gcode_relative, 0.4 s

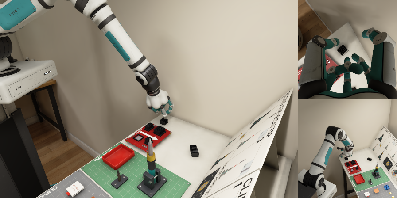R 680 156 881, 25 36 -90, 83 -56 0, 42, tips 0 -46 147, 66 -21 147, 12 17 147, -12 16 147, 20 7 93. Base. Camera 692 -627 1324, -9 90 -42, 100 8 -5

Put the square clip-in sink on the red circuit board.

G91 G1 X1.2 Y-0.4 Z-2.5 A0.0 B0.0 C0.0 S41.9
